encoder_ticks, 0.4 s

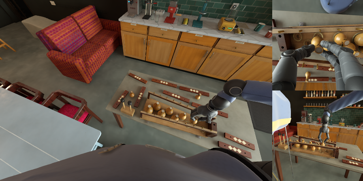R joints 88 78 -120 133 -66 -21 69, 422 -445 180, 1 1 -100, 33 95 1, 12, tips 0 -18 176, 15 17 177, -15 16 178. Torso joints 888. Base. Camera 126 -5 933, 57 4 -82, 5 -100 -1
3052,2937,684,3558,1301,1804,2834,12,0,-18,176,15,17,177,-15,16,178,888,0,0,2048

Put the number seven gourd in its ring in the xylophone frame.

2985,2905,652,3498,1408,1773,2775,0,0,-9,173,15,10,175,-15,8,175,888,0,0,2048
